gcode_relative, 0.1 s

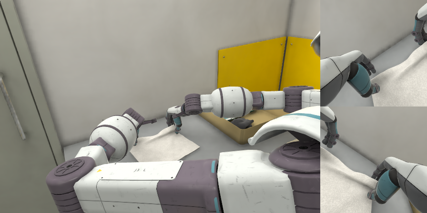R 905 40 36, 20 3 -98, 98 5 20, 42, tips 21 26 153, 30 89 155, 6 88 154. L 912 277 45, 21 -1 -98, -98 5 -21, 42, tips 22 -26 153, 29 -88 155, 6 -89 154. Base. Camera -85 524 704, 83 -35 -44, -42 -90 -8

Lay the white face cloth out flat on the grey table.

T1 G91 G1 X0.9 Y0.0 Z-0.9 A0.0 B0.0 C0.0 S46.4
T1 M100 (thumb) 0.0 1.0 0.0
T2 G91 G1 X0.7 Y0.0 Z-0.9 A0.0 B0.0 C0.0 S46.2
T2 M100 (thumb) 0.0 -2.1 -0.1
T2 M100 (middle) -0.4 1.0 0.3
